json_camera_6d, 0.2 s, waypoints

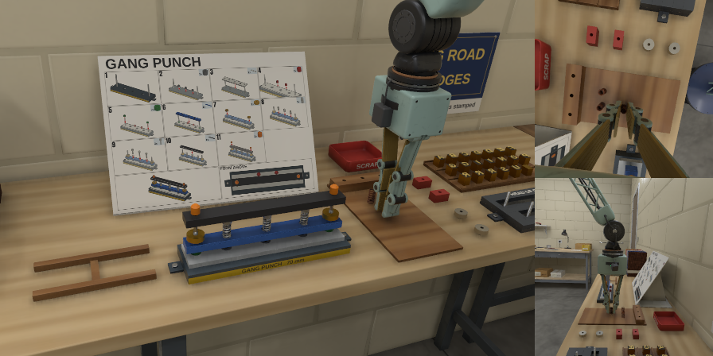R 236 48 978, -6 88 47, 35 46 -81, 13. Camera 533, 6 -88 -48
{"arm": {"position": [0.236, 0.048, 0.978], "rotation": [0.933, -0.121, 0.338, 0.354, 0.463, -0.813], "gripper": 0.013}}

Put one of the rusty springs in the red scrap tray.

{"arm": {"position": [0.236, 0.038, 0.973], "rotation": [0.933, -0.121, 0.338, 0.354, 0.463, -0.813], "gripper": 0.000}}
